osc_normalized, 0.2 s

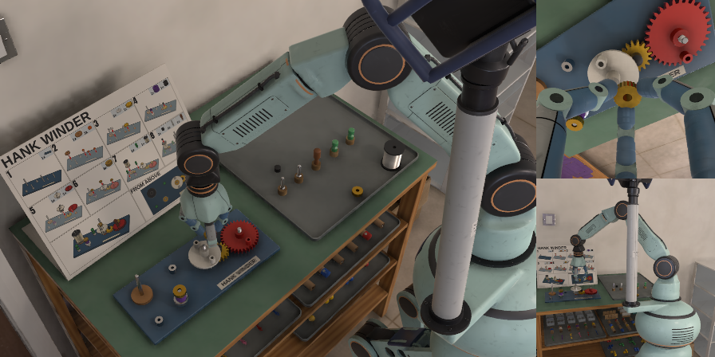R 328 417 118, 0 -2 -100, -84 -54 1, 20, tips 0 -17 147, 18 10 146, -15 9 146. Base. Camera -310 821 1162, 49 -43 -76, -66 -75 0

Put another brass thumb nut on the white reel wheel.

[-0.002, 0.072, -0.032, 0.003, 0.002, 0.105, 0.92, 0.000, 0.000, 0.000, 0.000, 0.000, 0.000, -0.007, 0.001, 0.004, 0.000, 0.000, 0.000]
